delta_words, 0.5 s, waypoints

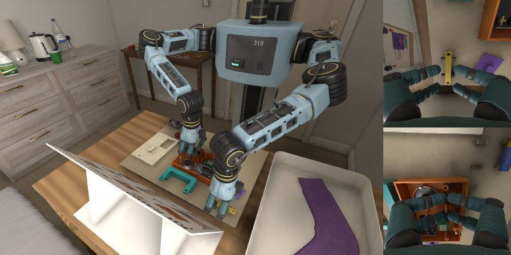R -17 522 548, 0 100 0, 54 0 84, 0, tips 19 -8 107, 19 8 107, -19 8 107, -19 -8 107. L 69 527 329, 0 100 0, 53 0 85, 19, tips 19 18 109, 19 -17 109, -19 -18 109, -19 18 109. Base. Camera 563, -3 59 81, 100 4 0

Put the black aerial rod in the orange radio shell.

R right 1 down 3 near 1 close 1t500510493i500486488m500486488r500515487 L right 2 down 13 away 1 close 1t500500500i500500500m500500500r500500500 B500500500
